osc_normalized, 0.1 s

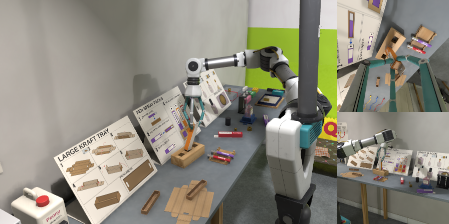R 570 -172 974, -11 22 -97, -99 -5 10, 19, tips 0 -6 199, 17 9 199, -20 11 199. Base. Camera -246 899 1621, 62 -68 -39, -76 -65 -5

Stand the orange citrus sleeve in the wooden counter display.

[-0.003, -0.005, -0.010, -0.005, 0.007, 0.001, 0.95, 0.000, 0.000, 0.000, 0.000, 0.000, 0.000, 0.000, 0.000, 0.000, 0.000, 0.000, 0.000]
